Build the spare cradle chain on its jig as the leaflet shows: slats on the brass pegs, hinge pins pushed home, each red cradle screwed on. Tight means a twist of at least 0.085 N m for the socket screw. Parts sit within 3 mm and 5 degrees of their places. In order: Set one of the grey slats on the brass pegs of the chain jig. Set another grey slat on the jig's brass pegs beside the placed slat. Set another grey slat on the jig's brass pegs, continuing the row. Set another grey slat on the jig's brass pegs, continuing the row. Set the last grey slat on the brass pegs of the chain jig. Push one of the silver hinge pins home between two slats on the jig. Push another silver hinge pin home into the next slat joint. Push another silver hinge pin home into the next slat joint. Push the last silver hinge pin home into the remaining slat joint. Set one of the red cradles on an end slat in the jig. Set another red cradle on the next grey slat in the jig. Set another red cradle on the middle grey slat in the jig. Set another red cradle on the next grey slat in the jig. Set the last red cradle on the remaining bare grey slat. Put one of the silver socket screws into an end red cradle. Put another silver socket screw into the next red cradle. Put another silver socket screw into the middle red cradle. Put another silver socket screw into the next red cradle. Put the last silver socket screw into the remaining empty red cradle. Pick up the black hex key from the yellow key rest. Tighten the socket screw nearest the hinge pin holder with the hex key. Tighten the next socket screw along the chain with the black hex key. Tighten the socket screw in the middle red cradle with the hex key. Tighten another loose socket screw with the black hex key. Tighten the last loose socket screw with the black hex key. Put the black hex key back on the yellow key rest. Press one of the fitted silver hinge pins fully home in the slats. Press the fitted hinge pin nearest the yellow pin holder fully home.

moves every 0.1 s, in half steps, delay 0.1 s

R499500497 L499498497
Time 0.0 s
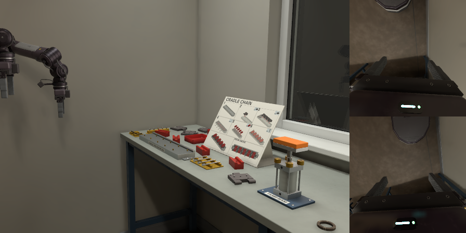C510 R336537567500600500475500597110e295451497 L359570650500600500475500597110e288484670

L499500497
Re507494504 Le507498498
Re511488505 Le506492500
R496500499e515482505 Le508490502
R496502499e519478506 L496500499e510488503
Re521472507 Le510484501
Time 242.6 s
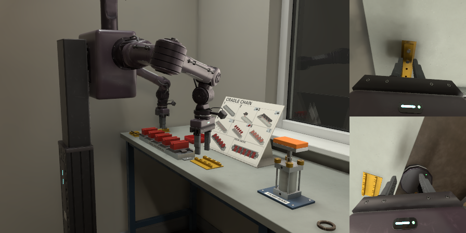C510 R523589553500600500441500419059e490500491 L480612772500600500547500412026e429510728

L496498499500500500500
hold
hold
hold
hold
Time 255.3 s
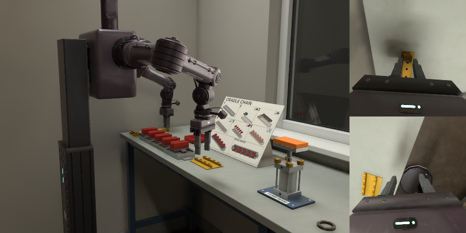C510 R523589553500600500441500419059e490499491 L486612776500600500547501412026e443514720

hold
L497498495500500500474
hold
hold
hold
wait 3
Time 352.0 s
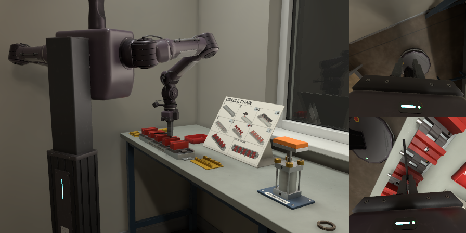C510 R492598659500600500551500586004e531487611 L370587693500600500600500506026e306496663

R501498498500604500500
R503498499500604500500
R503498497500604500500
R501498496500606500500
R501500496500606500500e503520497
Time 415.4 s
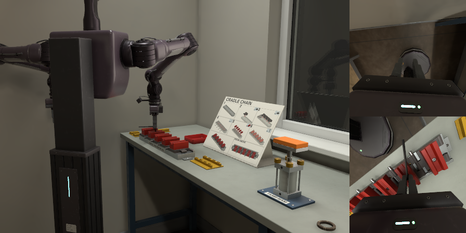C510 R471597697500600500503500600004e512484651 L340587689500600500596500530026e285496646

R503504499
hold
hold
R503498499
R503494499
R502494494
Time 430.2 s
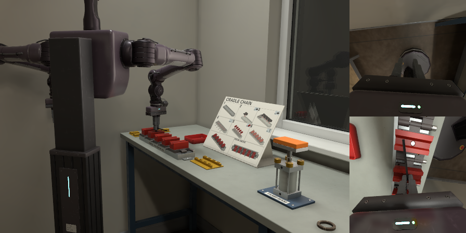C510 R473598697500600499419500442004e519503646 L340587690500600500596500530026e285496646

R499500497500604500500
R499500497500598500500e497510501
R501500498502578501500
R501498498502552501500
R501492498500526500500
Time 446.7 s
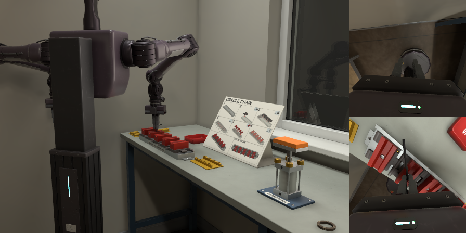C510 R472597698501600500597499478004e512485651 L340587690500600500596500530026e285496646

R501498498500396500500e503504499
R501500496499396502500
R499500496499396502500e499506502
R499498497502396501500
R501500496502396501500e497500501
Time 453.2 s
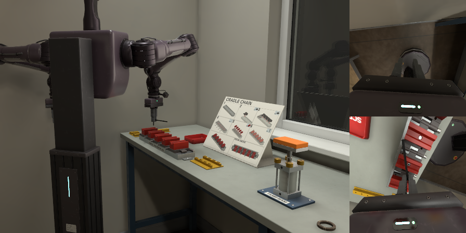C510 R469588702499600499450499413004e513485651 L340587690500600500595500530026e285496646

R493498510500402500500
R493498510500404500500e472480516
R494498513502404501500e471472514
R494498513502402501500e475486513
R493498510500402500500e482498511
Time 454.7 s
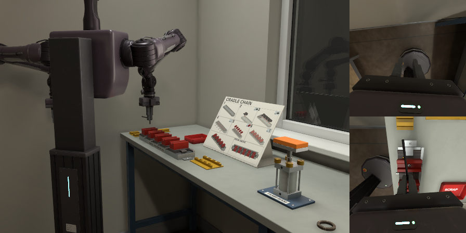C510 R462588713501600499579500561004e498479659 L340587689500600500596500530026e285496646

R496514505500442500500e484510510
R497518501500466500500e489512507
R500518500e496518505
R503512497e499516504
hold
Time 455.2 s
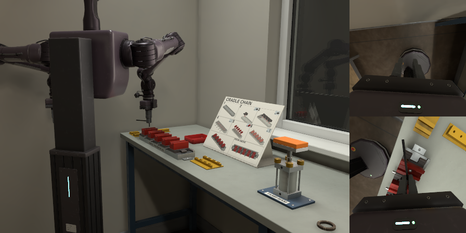C510 R462593714501600500552500585004e496483661 L339587690500600500596500530026e285496646

hold
hold
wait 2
R497506510501498503500
R496512520
R498514512
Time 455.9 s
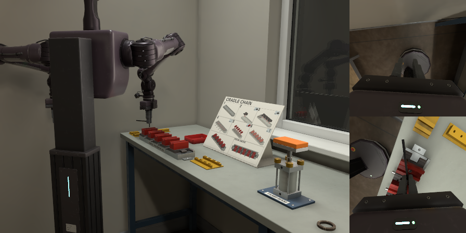C510 R461593715500600500552500585004e496484661 L340587689500600500596500530026e285496646

R501512503
R503506497
R501502496
hold
hold
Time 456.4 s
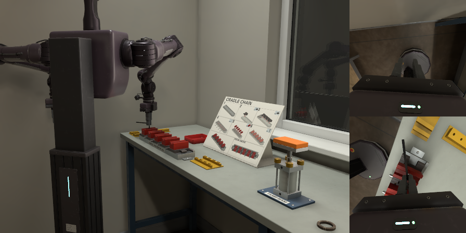C510 R461596717500600500552500586004e495486662 L340587690500600500596500530026e285496646

R503500497
R503502497
R503504497
R501504496
R501506496
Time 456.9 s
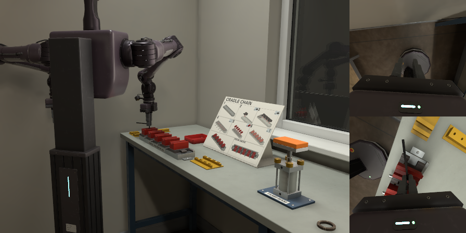C510 R461597717500600500552500586004e495487662 L340587690500600500595500530026e285496646

R501506496
hold
R501500498
hold
hold
R501498498502544501500
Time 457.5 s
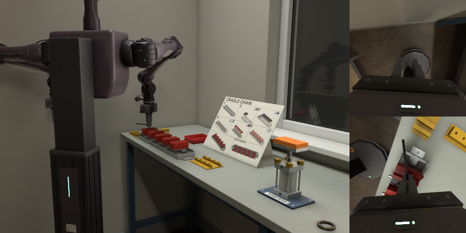C510 R461598717500600500552500586004e494488663 L340587690500600500596500530026e285496646

R503498499502590501500
R503498499500606500500
R503498499499606502500
R503498497500606500500
R503498497502606501500
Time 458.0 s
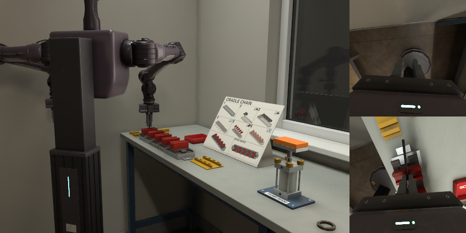C510 R462598718500600500598500518004e498494662 L340587690500600500596500530026e285496646

R503498497502606501500
R503498497500606500500e501522498
R503498497500606500500
R501498496500606500500e498514499
R501498496500606500500e496506501
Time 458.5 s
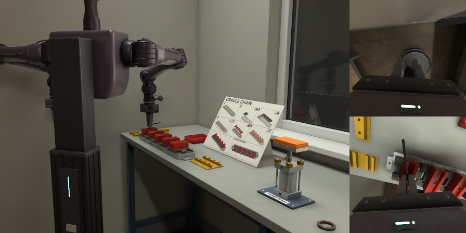C510 R462598717501600500575500434004e500501660 L340587689500600500596500530026e285496646

R501498496500604500500e496502501
R501498496502606501500e497500503
R499498496502606501500e497498503
R499498496500606500500e495502503
R499498496500606500500e495504503
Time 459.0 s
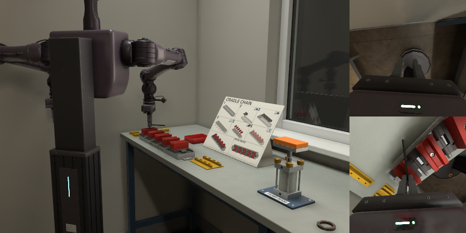C510 R463598717501600500483500401004e501501660 L340586690500600500596500530026e285496646

R499498496502606501500e500498500
R499498497502606501500e497498501
R499498497500606500500e492502504
R499498497500606500500e496502501
R499498497502606501500e500504500
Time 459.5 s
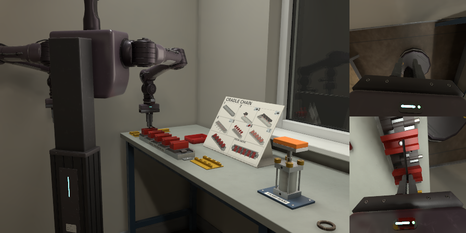C510 R462598716501600499404500472004e500501660 L340586689500600500596500530026e285496646

R498498499502600501500
R500498500502578501500
R501498498502552501500
R501492498502528501500
R501486498500502500500
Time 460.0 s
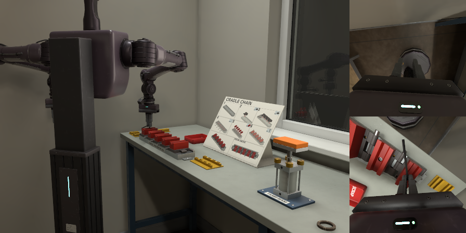C510 R462598716500600500409500542004e501504659 L340587690500600500596500530026e285496646

R503486499499456502500e494478506
R504494495499416502500
R503498497500398500500
R504500495500396500500
R503498499500396500500e487474508
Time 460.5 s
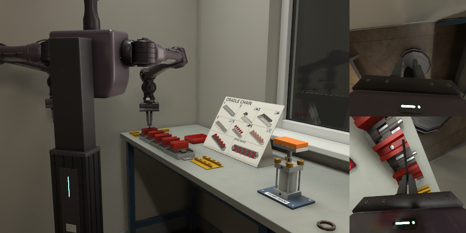C510 R462596716500600499402500482004e501500660 L340587690500600500595500530026e285496646

R503500499500396500500 Le501504504
R503498499500396500500
R503498499502396501500
R503500497500396500500
R503498499500396500500
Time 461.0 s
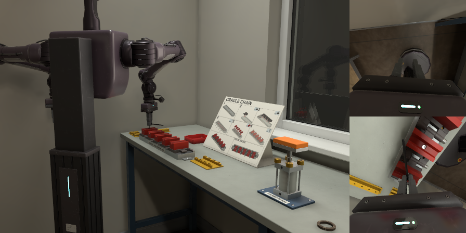C510 R462597717500600500462500408004e498492661 L339587690500600500596500530026e285496646

R502498501500396500500
R502498501500396500500
R501498498500396500500e491492503
R501498498502396501500e497502501
R501500498500396500500e502508501
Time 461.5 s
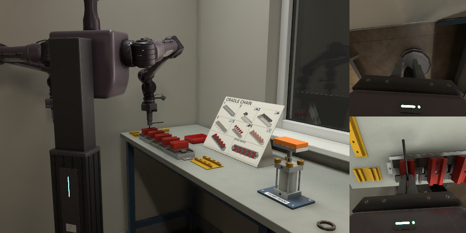C510 R462596717501600500557500418004e495487662 L339587690500600500596500530026e285496646

R501498498500396500500e492506504
R499500497500396500500e495502503
R498498499500396500500e495502503
R499498497499396502500e497500501
R499500497499396502500e497500501
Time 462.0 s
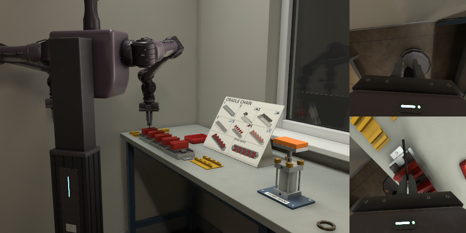C510 R462596718500600500600500502004e495487662 L340587690500600500596500530026e285496646

R499498496500396500500e497502501
R499498496500394500500e495504503
R499498496500396500500e497504501
R499498496500396500500e497500501
R501500496500396500500e497498501
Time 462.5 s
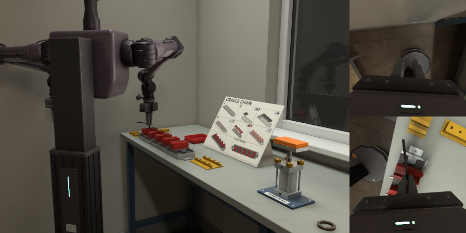C510 R461596717500600500552500585004e495487662 L340587690500600500596500530026e285496646

R501500496500400500500e497502501
R501500496500422500500
R501498496500448500500
R501496496500474500500
R501498496
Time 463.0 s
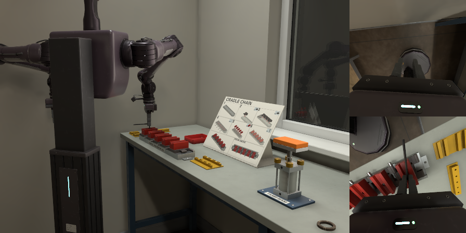C510 R461597717500600500485500599004e494486662 L340587690500600500596500530026e285496646

hold
hold
R501500498
R501502498
R501504498
R501504498
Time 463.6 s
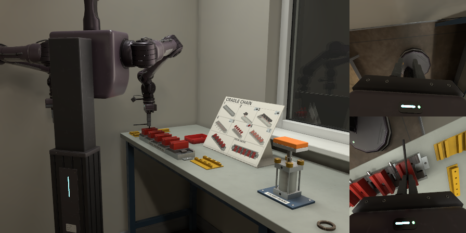C510 R461597717500600500482500598004e494486662 L340587690500600500596500530026e285496646

R501506496
R501506496
hold
hold
R501500498501544503500
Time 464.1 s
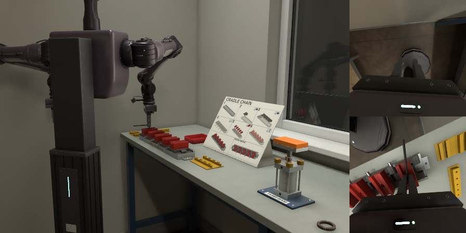C510 R461598717500600500482500598004e494487663 L340587690500600500596500530026e285496646

R500498500502588501500
R502498501500602500500
R502500501500604500500
R502498501502604501500
R503498499502604501500
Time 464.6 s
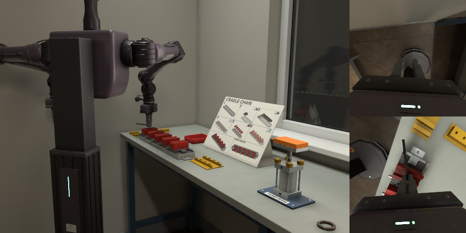C510 R461598717500600500560500580004e497493662 L340587690500600500596500530026e285496646

R503498499502604501500
R503500499500604500500
R503498499500604500500
R503498497502604501500
R501500496502602501500e500510500
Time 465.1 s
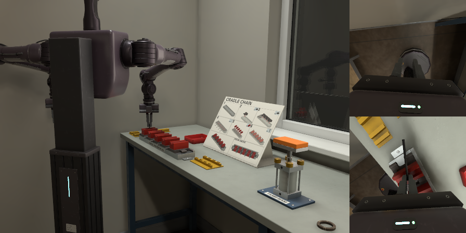C510 R462598718501600500600499493004e500501660 L340587690500600500596500530026e285496646

R501500496500602500500e492500504
R501500496500604500500e496502501
R501498496502604501500e500500500
R501498496502604501500e497498503
R501500496500604500500e492498504
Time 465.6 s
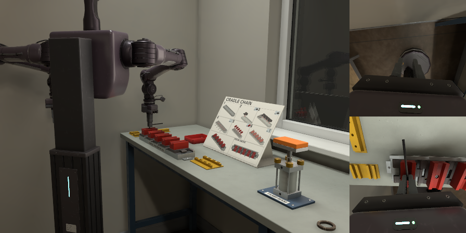C510 R463598717501600500549500413004e501502660 L340587690500600500596500530026e285496646

R499500496500604500500e492502504
R499500496500604500500e496500501
R499500496501604503500e499500502
R499498496502604501500e500504500
R499498497502604501500e497502501
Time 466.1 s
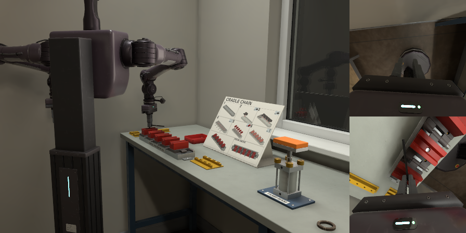C510 R463598716501600500453500411004e500501660 L340587690500600500596500530026e285496646

R499500497500604500500e492502504
R499500497500604500500e492500504
R499498497502604501500e497498503
R498498499502604501500e497504501
R498500499502600501500
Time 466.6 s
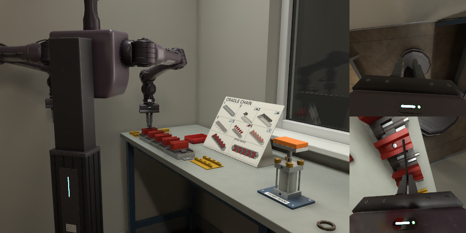C510 R462598716501600499400501491004e500501660 L340587690500600500596500530026e285496646

R498500499502578501500
R501498498501550503500
R501492498501524503500
R501486498502500501500
R503486499502458501500e496476507
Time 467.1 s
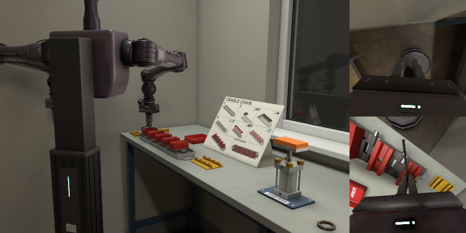C510 R462598716500600499409500541004e501505659 L340587690500600500596500530026e285496646

R503494497500416500500e492470506
R503498497500398500500
R503498497500396500500
R505498497500396500500
R503500497500396500500
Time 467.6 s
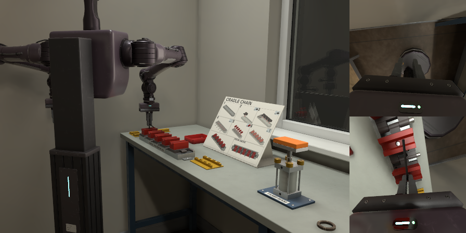C510 R462597716500600499408500461004e501498660 L339587690500600500595500530026e285496646

R503500499500396500500
R504498499500396500500
R503498499500396500500
R500498500502396501500e479472508
R501498498502396501500
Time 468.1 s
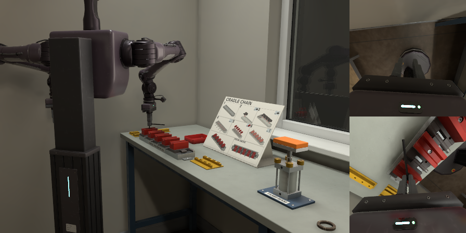C510 R462597717500600499483499402004e498493661 L340587690500600500596500530026e285496646

R503498499500396500500
R502498501500396500500e488494505
R500498500500396500500e495504503
R501500498500396500500e495506503
R501498498502396501500e497502501
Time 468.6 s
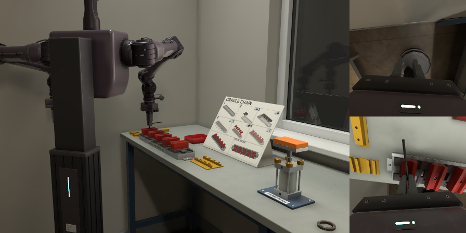C510 R462597717501600500573499432004e495488662 L340587690500600500596500530026e285496646

R499498497502396501500e497502501
R499498497500396500500e495504503
R499500497500396500500e495502503
R499498497500396500500e495502503
R499498496500396500500e497502501
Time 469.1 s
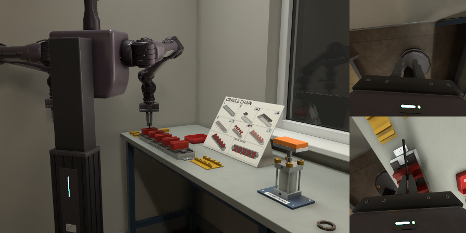C510 R462597718500600501597500524004e495488662 L340586690500600500595500530026e285496646

R499500496500396500500e495506503
R499498496500396500500e497500501
R499498496500396500500e497502501
R501498496500396500500e497502501
R501500496500400500500e495504503
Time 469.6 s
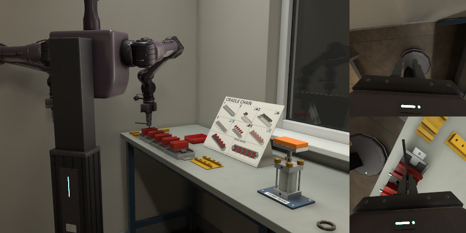C510 R461597717500600501533500595004e495488662 L340587689500600500596500530026e285496646

R501500496500422500500
R501500496500448500500
R501498496500474500500
R501498496
hold
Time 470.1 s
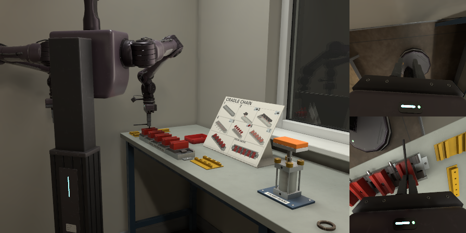C510 R461597717500600500481500598004e494486662 L340587690500600500596500530026e285496646

R501498498499500502500
hold
R501498496500500500500
hold
hold
